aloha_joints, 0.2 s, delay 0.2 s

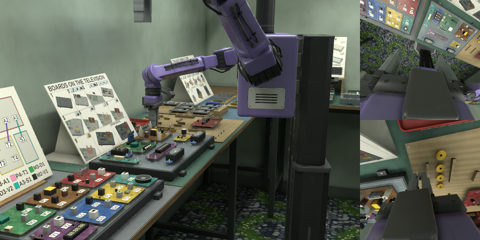R joints 68 70 99 103 -70 -97 75, 481 -352 853, 0 0 -100, -21 -98 0, 13. L joints 153 41 66 93 10 -139 102, 407 195 1287, 0 0 -100, 0 -100 0, 94. Torso joints 749. Base. Camera 133 1513 1275, 12 -97 -21, -99 -13 1
[2.671, 0.718, 1.146, 1.616, 0.170, -2.429, 1.786, 1.00, 1.193, 1.221, 1.726, 1.797, -1.229, -1.685, 1.300, 0.14, 0.749, 0.000, 0.000, 0.000]

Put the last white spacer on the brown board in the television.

[2.673, 0.716, 1.146, 1.613, 0.173, -2.431, 1.786, 1.00, 1.337, 1.266, 1.766, 1.937, -1.027, -1.912, 1.489, 0.00, 0.748, 0.000, 0.000, 0.000]
